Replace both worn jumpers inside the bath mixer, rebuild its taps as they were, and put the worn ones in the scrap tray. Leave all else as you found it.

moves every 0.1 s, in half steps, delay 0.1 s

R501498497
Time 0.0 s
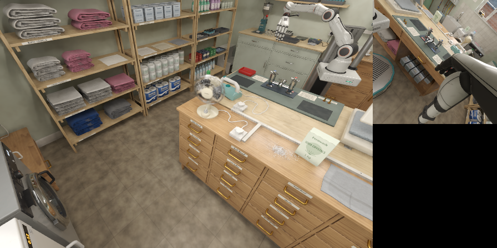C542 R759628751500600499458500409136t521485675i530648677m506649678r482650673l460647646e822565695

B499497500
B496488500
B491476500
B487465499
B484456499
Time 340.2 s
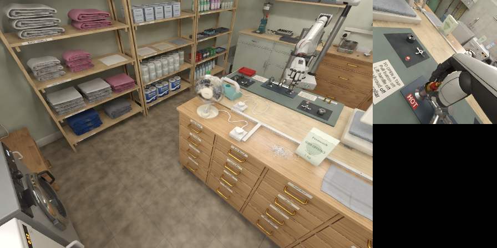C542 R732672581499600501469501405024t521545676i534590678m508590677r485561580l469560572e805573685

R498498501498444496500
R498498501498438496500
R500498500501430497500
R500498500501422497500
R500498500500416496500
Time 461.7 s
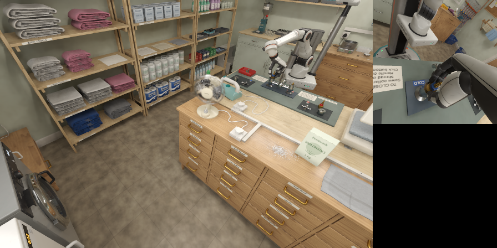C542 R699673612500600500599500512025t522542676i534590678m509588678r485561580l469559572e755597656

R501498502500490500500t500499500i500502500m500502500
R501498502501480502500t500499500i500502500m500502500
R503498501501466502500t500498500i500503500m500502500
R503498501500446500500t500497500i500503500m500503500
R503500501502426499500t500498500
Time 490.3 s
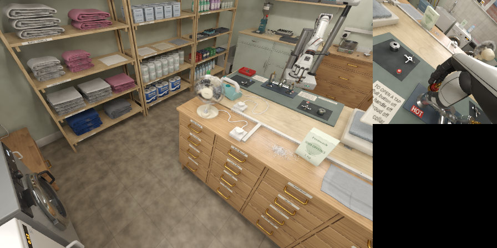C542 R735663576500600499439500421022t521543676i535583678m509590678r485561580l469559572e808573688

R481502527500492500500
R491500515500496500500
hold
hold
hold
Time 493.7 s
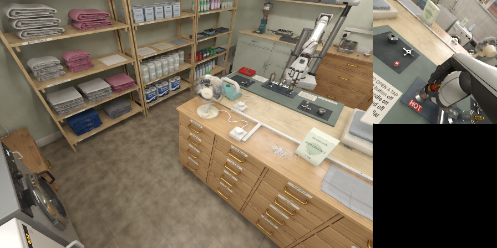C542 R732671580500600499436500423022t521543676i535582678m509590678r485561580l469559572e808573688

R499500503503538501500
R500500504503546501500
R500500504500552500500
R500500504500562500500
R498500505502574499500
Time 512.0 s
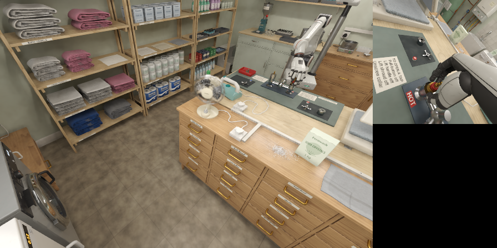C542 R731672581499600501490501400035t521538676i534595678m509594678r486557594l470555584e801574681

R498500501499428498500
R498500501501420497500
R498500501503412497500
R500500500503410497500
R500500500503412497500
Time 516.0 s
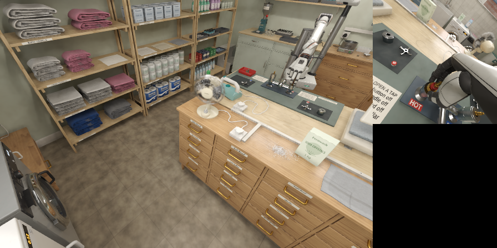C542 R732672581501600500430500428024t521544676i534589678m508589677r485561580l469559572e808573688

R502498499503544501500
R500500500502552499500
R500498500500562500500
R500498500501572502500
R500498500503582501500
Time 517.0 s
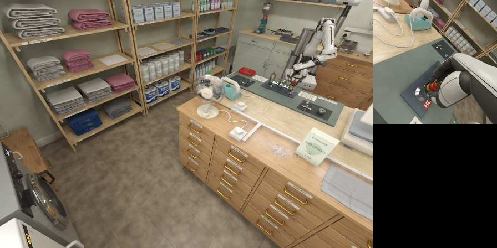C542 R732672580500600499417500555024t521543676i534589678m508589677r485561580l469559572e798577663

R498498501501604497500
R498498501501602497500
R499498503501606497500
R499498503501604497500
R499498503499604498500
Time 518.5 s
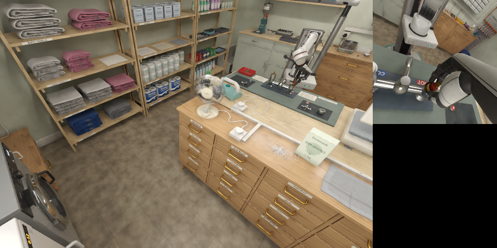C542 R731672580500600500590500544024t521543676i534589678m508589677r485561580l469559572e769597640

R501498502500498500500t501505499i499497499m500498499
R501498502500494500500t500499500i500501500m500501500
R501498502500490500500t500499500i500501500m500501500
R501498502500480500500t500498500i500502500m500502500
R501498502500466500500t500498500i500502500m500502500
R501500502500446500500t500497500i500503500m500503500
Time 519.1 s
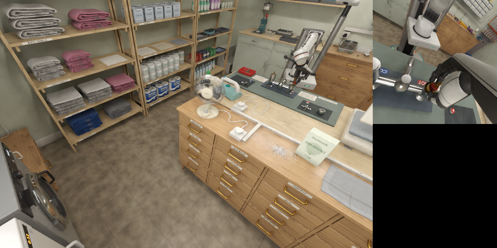C542 R731672580500600500585500552028t521541677i534591678m508591678r485561580l469559572e770598639

R501500502501428502500
R503500501501414502500t500499500r500500501l500500501
R503498501503402501500i500501500r500497504l501498505
R503498501503396501500m501501500r501498504l500498504
R503496501501396502500r501497509l501497507
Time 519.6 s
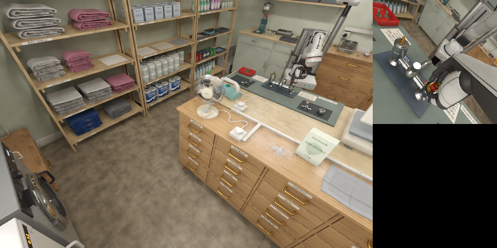C542 R731673580501600499531501595034t521538676i534594678m508594678r486560581l469559574e778596636

R501496502502398504500r500500506l500499505
R501498502502396504500r499500505l501500505
R503498501499396503500r499500503l501500502
R503496501498394501500r500500503l501500502
R503496503499400503500l500500502
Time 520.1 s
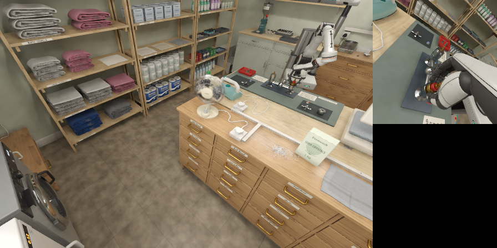C542 R731673580501600500436500577034t521538676i534594678m509594678r486558590l469556582e793582651

R503498503499400503500r500499502l500500502
R503498503496402502500
R502496504496402502500r500499501l501499501
R502496504496410502500
R501496502496422502500
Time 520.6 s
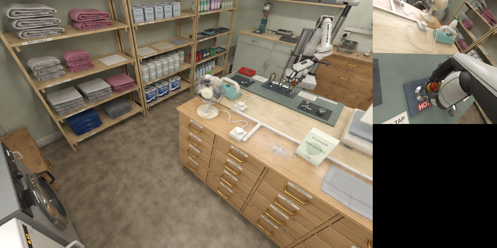C542 R731673581501600502400501493034t521538676i534594678m509594678r486557593l469556584e803574677

R501498502496434500500
R501498502497444499500
R501496502496452502500
R499496503496458500500
R499496503497462499500
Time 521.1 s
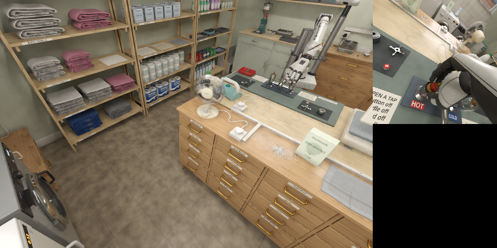C542 R732673581500600502423501436034t521539676i534594678m509594678r486557593l470555584e807573687

R498498501497466499500
R498500501497466499500
R499500503497466499500
R499498503497464499500
R498498501499462498500
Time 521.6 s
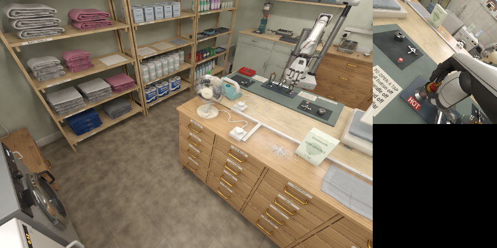C542 R732673581500600501450501414034t521538676i534594678m509594678r486557593l470555584e807573687

R498498501499458498500
R500498500499454498500
R498498501497448499500
R498500501499442498500
R498500501499436498500
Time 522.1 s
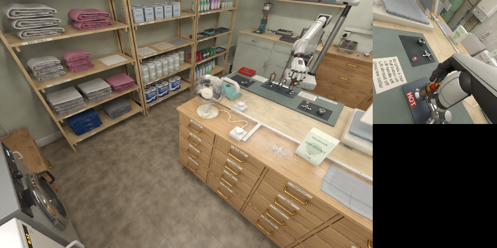C542 R732672581499600500490500400034t521539676i534594678m509594678r486557593l470555584e801574681

R498500501501428497500
R499500503502418499500
R501500502501412497500
R501500502503410497500
R498500501504408498500
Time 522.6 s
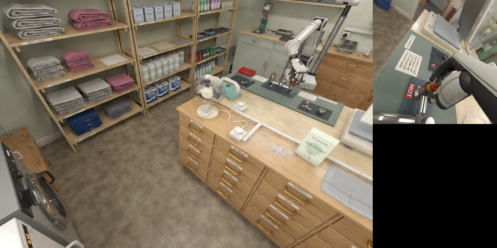C542 R732672581498600499559500419034t521539676i534594678m509594678r486557593l470555584e785578669

R498500501504416498500
R500500500503430497500
R500502500506450498500
R501500502506476498500
hold
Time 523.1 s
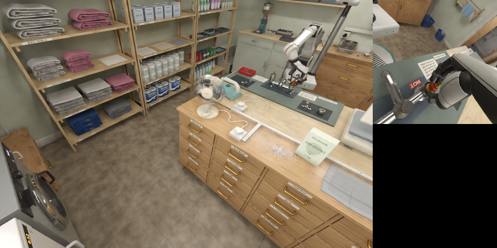C542 R731672580499600498597500478034t521539676i534594678m509594678r486557593l470555584e772588654

hold
hold
R501500502t500504500i500496500m500496500
Rt500505500i500495500m500495500
Ri500495500m500495500
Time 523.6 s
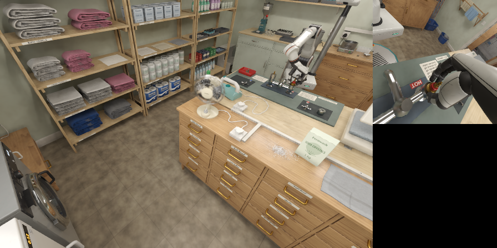C542 R731672581500600500598500480033t521539676i534593678m509594678r486557593l470555584e771589652

R501498502501502502500t500499500i500499500m500499500
Rt501508498i499496499m500497499r500500499l500500499
R501498502498504501500t501516496i498492498m499493497r500500496l501501496
R501498502498508501500t502523493i498489496m499490495
R501498502500514500500m499490496r500500496l501501496
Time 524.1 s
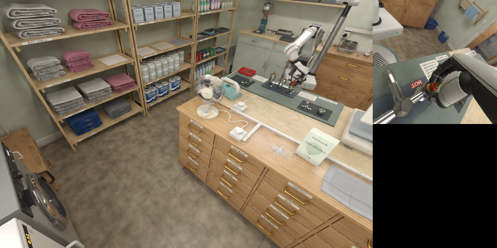C542 R731672580500600500598500478027t521542676i534590678m509590678r486557592l470555583e771589653

R503498501500528500500i499488496m500489496r500500496l501501496
R503498501498546501500t502521494r500500496
R503498503498568501500r500501496l500501497
R503498503498586501500r500501496l500501497
R503498503498592501500
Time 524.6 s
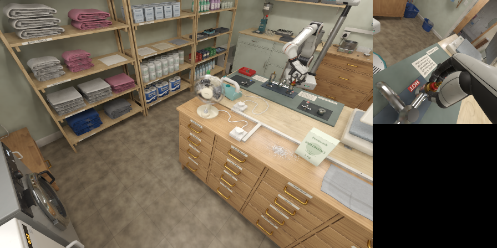C542 R731673581500600501584501445025t521543676i535589678m509589677r486557586l470557577e776583660

R503498503496588502500r500501496l500501497
R503498503496584502500
R503498501496580502500
R503498501497574503500r499502498l500501499
R503498501497566503500
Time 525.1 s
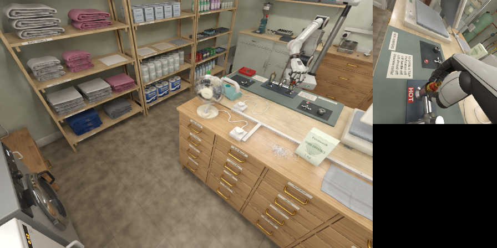C542 R731673581502600501516501401025t521543676i535589677m509589677r486558581l469559573e794575676

R503498501499558503500
R503498501499552503500
R503498501499546503500t504522493r500502499
R503498501499540503500
R501498502501538502500
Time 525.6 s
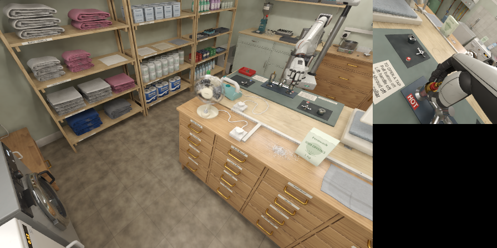C542 R732673581501600500462501407025t520543676i535589678m509590678r486560579l469560573e805573685

R502498499501536502500
R502498499501534502500
R502498499501534502500
R500498500501536502500
R500498500501538502500
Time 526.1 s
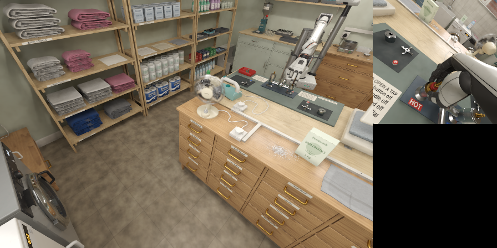C542 R732673581501600500433501426025t521543676i535589678m509590678r486561579l469560572e807573687

R502498499501544502500
R502498499501552502500
R500498500500562500500
R500498500502570499500
R499498498503580501500
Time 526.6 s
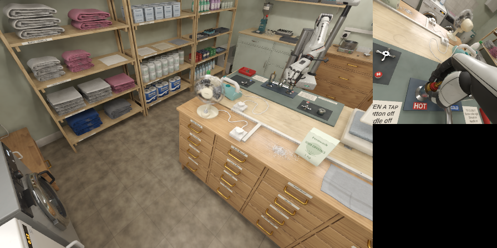C542 R732673581501600499407501464025t521543676i535589678m509590678r486561579l469560572e806573684

R499498498503592501500
R497498499503598501500
R497498499502598499500
R497498499502600499500
R498498501504600498500
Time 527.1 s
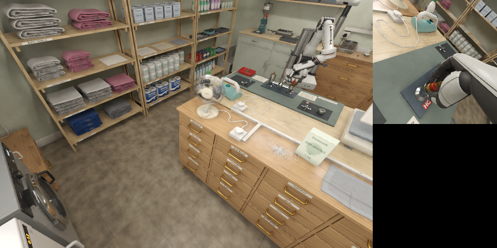C542 R732673580500600498412501547025t521543676i535589678m509589678r486561579l469560572e798577663

R496498502503602497500
R496500502501606497500
R497498503501602497500
R497498503501602497500
R497500503499606498500
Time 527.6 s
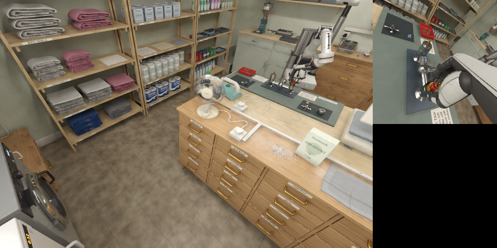C542 R732673580499600499489501599025t521543676i535589678m509589678r486561579l469560572e785590640

R499500503499604498500
R499500503499596498500
R499500503499588498500
R500498504497572497500
R500498504497556497500
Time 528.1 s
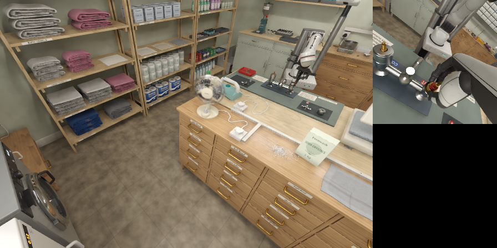C542 R731673580499600501574500567025t521543676i535589678m509589677r486561579l469560572e772598637

R499498503497534499500t504522494i497489497
R501498502497514499500
hold
R501500502500500500500
hold
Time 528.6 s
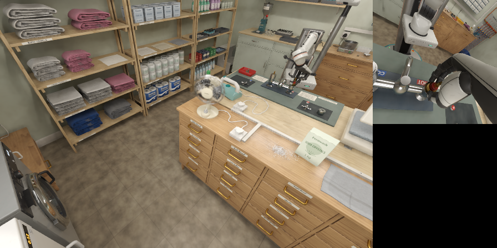C542 R731673580500600500590500544025t522543676i534589678m509589677r486561579l469560572e769597641

hold
Rt502511497i499494498m500495498
R499498503500498500500t499500500i500499500m500499500
R499498503500494500500t500499500i500501500m500501500
R501500502500488500500t500499500i500502500m500502500
R501500502500478500500t500498500i500502500m500502500
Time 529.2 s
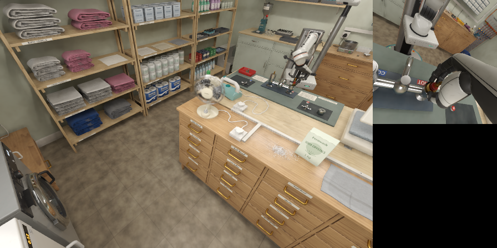C542 R731673580500600500589500546028t522541677i534591678m509590678r486561579l469560572e769597640

R501500502500466500500t500498500i500503500m500503500
R501498502500446500500t500498500
R501498502501426502500r500499502l500499502
R503498501501410502500m500501500r500495505l501497507
R504498500503400501500r500497508l500498505
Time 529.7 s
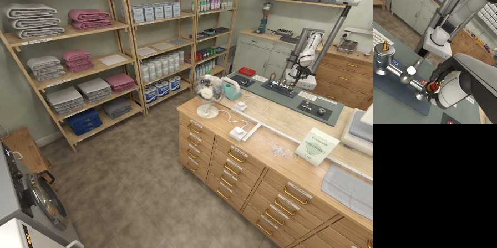C542 R731673580500600499562501579034t522539676i534594678m509594678r486561579l469559573e773598637

R503498501503394501500r500499505l502496505
R503496501501394502500r500500503l501498504
R503496503501396502500r500500503l501498504
R502496504502396504500
R503496501499398503500r500500503l501500502
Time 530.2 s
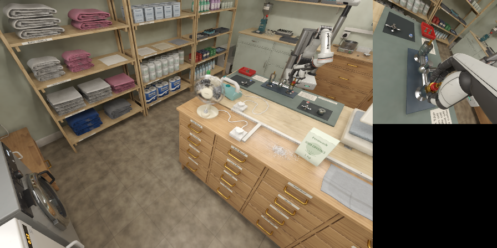C542 R731673581501600500468501595034t522539676i534594678m509594678r486558588l470555581e788587643

R503496501499398503500r500500503l501501502
R503496501499400503500r500500503
R503498501498400501500r500500503l500501502
R503498503496400502500r500499502l500500501
R502496506496402502500
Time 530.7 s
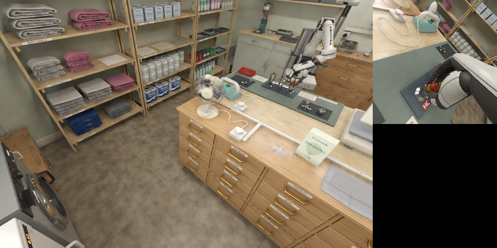C542 R731673580501600502404501528034t522539676i534594678m509594678r486558592l470555584e800576667

R502496504496414502500
R501496502496424502500
R503498503496436500500
R502496504496444500500
R499496503496454500500
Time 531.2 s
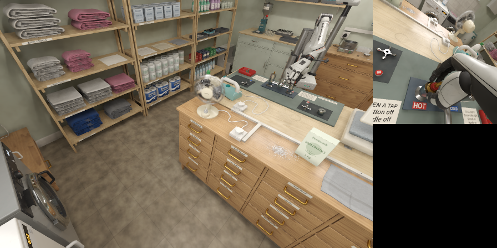C542 R732673581500600502413501451034t522539676i534594678m509594678r486557594l470555585e806573685

R498496501497460499500
R498498501497462499500
R498498501497466499500
R499498503497466499500
R501498502497466499500
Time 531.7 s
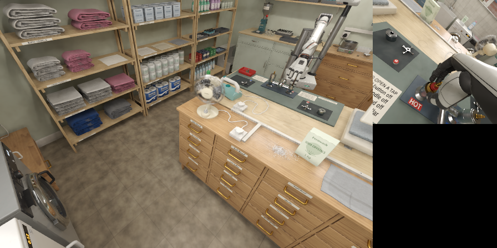C542 R732673581500600501439501421034t522539676i534594678m509595678r486557594l470555585e807573687

R498498501498464501500
R498498501500462500500
R498498501499458498500
R501500502499454498500
R500498500499448498500
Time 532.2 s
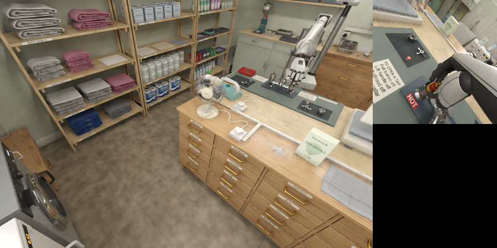C542 R732673581499600501471501404034t522539676i534594678m509595678r486557594l470555585e804573684

R500500500499440498500
R498500501499434498500
R499500503501426497500
R499500503501418497500
R498500501501414497500
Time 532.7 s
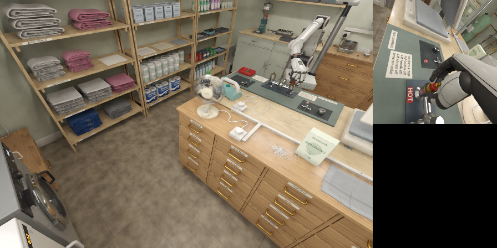C542 R732673581498600500531501405034t522539676i534594678m509595678r486557594l470555585e792576674

R498500501503408497500
R499500503503406497500
R499500503504414498500
R500500500504432498500
R502500499506454498500
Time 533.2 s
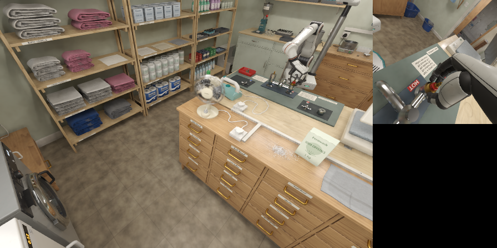C542 R731672581499600498592500460034t522539676i534594678m509595678r486557594l470555585e775585658

R501500502506478498500
R502500504504494498500
hold
R501500502
Rt500504500i500495500m500496500
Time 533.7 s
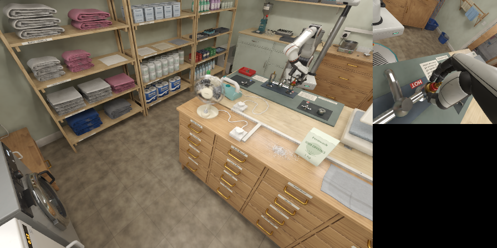C542 R731673581500600500598500480034t522539676i534594678m509595678r486557594l470555585e771589653

Rm500495500
Rt499504500i500494500m500495500
R501498502500502500500t499499500i500499500m500495500
R501498502t501511497i499494498m500495498r500500499l500500499
R501498502501502502500t502527491i498487495m499488494r500500496l501501496
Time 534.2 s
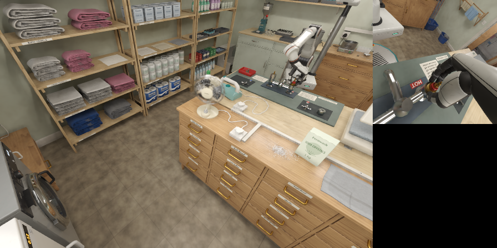C542 R731673581500600500598500480028t522541677i534590679m509590678r486557594l470555585e771589652

R501498502501504502500t504536487i497482494m499485492
R501498502500510500500m499485493r500500496l501501496
R501496502498518501500t504535487i497482494m499485493r500500496l501501496
R501496502498534501500t504536487m499484494r500500496
R503496501498554501500t505538486i496481494m500483493r500501496l500501497
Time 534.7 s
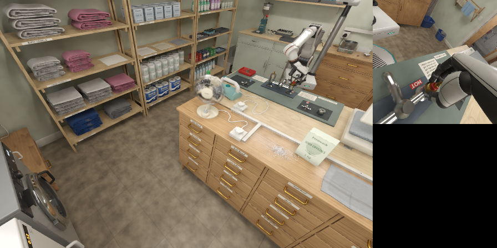C542 R731673581500600501596500472023t521544676i534588678m508589677r486557588l470557579e772588654

R503498501498574501500t505539485i496480493r499501496l500501497
R503498501498590501500r499501496l500501497
R503498503496594502500r499501496l500501497
R503498503496590502500
R503498501496584502500r500502498l500501498
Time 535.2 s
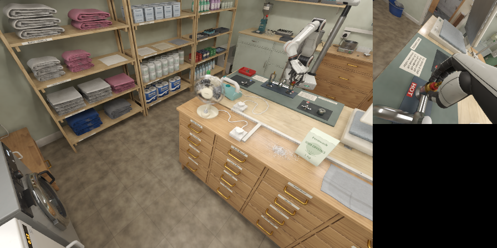C542 R731673581501600502554501416023t521544676i534588678m509588677r486558582l469558575e785578668

R503498501497578503500
R503498501499570503500
R503498501499562503500t507539484m499482492r499502499
R503498501500556504500
R503498501500550504500
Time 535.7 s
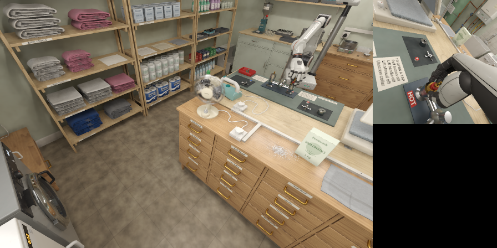C542 R731673581502600501485501401023t520544676i534588678m509589677r486560580l469559573e801574681

R503498501499544503500
R501498502501538502500
R500498500501536502500
R502498499501534502500
R502498499501534502500
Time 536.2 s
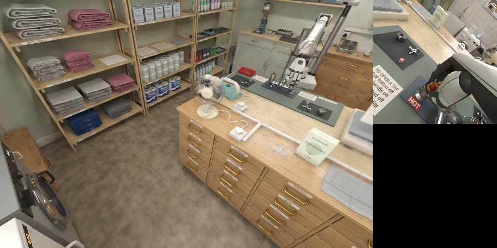C542 R732673581501600500446500416023t521544676i534588678m509589677r485561580l469559573e807573687

R500498500501536502500
R500498500500538500500
R500498500502542499500
R500498500503548501500
R500498500503556501500t508539485
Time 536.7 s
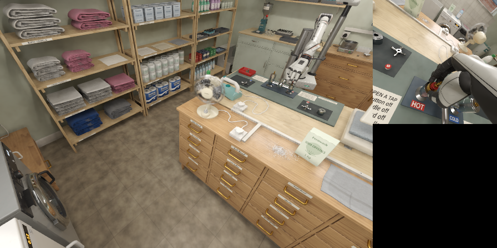C542 R732673581501600499420501441023t521544676i534588678m509589677r485561580l469559573e807573687

R500498500503570501500
R500498500503582501500
R499498498503592501500
R497498499502596499500
R497498499502600499500
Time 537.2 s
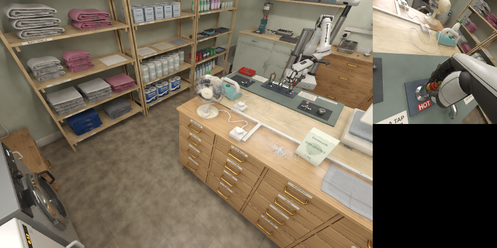C542 R732673581500600499400500506023t522544676i534588678m509588677r485561580l469559573e802574675

R497498499502598499500
R498498501504596498500
R498498501503590497500
R498498501501570497500
R496498502501552497500
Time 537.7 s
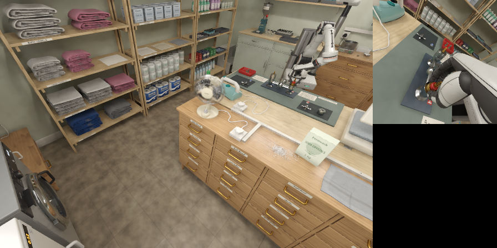C542 R732673580499600499444500583023t522544676i534588678m509588677r485561580l469559573e793583650

R498498501501542497500
R499498503499540498500
R499498503499540498500
R499498503499540498500
R499498503499540498500
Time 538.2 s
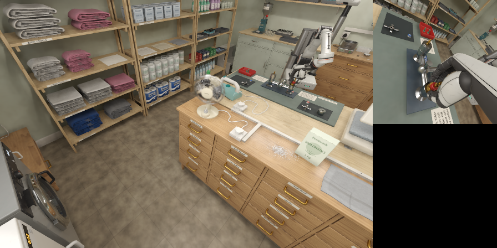C542 R731673580499600500484500599023t521544676i534588678m509589677r485561580l469559573e786590641

R499498503500540500500
R499498503499540498500t510539484
R499498503499540498500
R501498502499542498500
R501498502499544498500
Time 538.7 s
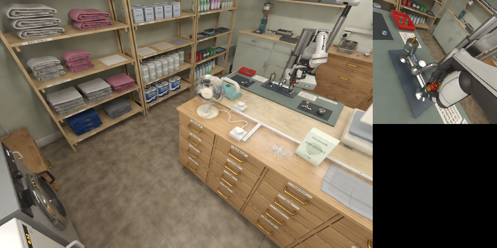C542 R731673580499600500521500598022t518544676i534587678m509589677r485561580l469559573e780595637

R502498504499542498500
R502498504499542498500t514539484
R501498502497542499500
R503498501497542499500t518540484m498480491
R504498500499532498500
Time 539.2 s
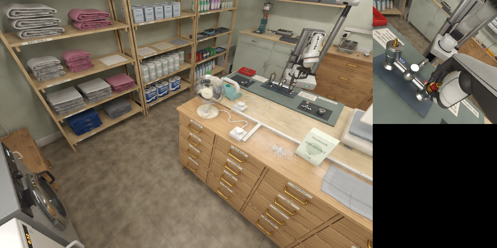C542 R731673581499600501556500583022t514545675i535585677m510591678r485561580l469559573e774598636

R501498502500498500500t523540484m497478491
hold
R503498501t525540484
hold
hold
